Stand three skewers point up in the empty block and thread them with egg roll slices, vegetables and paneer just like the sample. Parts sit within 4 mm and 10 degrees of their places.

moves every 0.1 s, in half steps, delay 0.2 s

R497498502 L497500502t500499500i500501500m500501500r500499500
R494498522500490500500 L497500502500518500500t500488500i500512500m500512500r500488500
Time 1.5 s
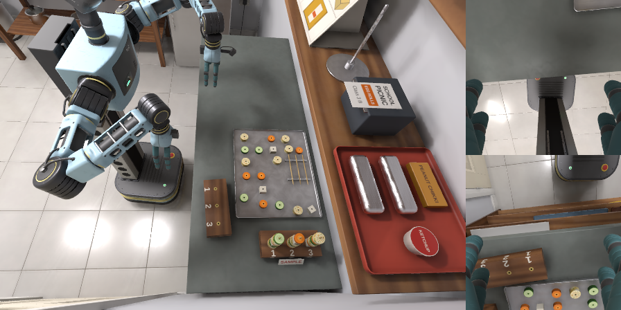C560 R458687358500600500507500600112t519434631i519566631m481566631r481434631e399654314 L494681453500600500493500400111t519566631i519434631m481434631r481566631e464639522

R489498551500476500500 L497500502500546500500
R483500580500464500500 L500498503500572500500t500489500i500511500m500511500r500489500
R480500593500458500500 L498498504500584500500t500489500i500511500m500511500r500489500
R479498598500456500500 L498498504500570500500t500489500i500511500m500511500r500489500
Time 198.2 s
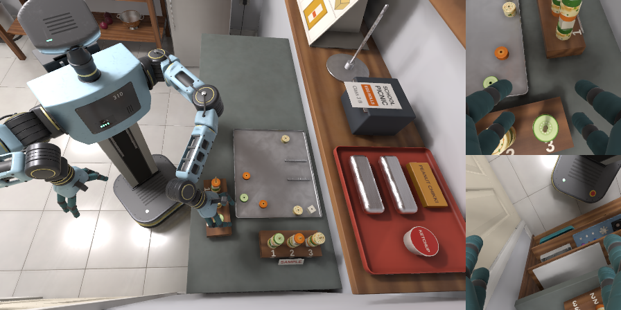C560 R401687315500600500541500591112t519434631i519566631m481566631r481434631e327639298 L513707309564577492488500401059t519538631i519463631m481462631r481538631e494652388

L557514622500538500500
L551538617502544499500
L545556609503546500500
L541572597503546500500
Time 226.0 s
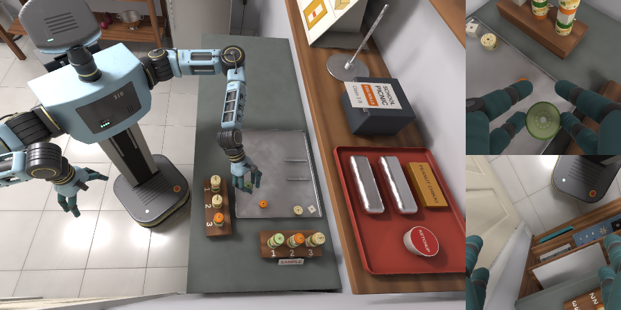C560 R401686316500600500541500591112t519434631i519566631m481566631r481434631e327639298 L535710336541576450423500437020t519518630i519482630m481476631r481524631e513652439

L391488558501546502500
L383498561501544502500
L387500560501540502500
L397500556501534502500
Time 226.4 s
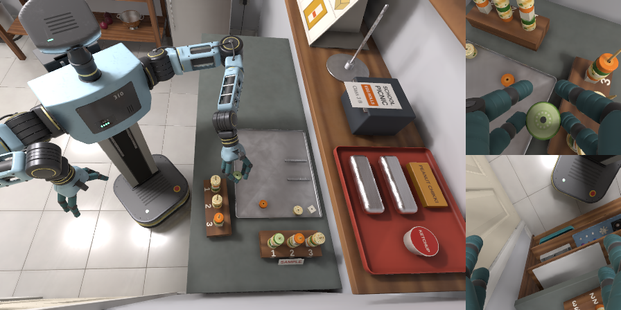C560 R401686316500600500541500591112t519434631i519566631m481566631r481434631e327639298 L521702343526576441408501460020t519518630i519482630m481476631r481524631e511652452

L421500542501524502500
L453500523
hold
hold
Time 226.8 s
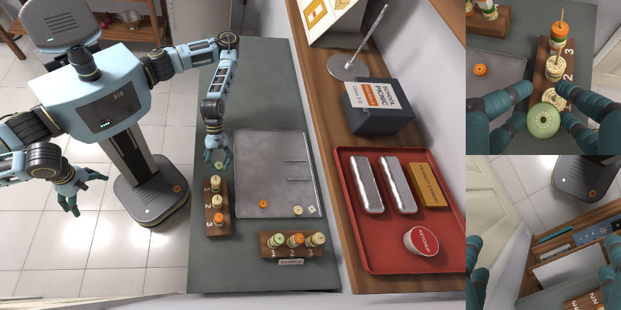C560 R401686316500600500541500591112t519434631i519566631m481566631r481434631e327639298 L504702352514576437402501479020t519518630i519482630m481476631r481524631e508655462

hold
hold
L504500472e511480469
L508502444
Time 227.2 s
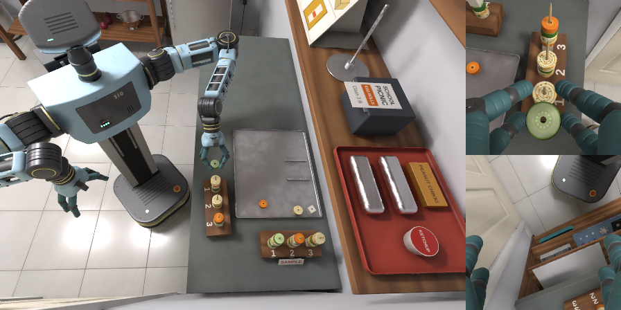C560 R401686315500600500541500591112t519434631i519566631m481566631r481434631e327639298 L501702353512577437402500481020t519518630i519482630m481476631r481524631e508656463

L509502436
L505504451
L502506476
L498512494
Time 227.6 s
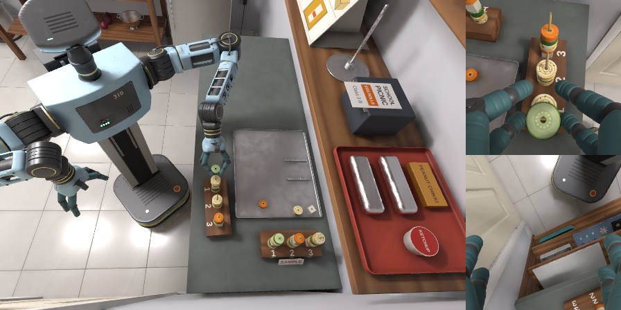C560 R401686316500600500541500591112t519434631i519566631m481566631r481434631e327639298 L502703346512577437402500481020t519518630i519482630m481476631r481524631e510652455

L498522504
L498534504
L501542502
L502544499
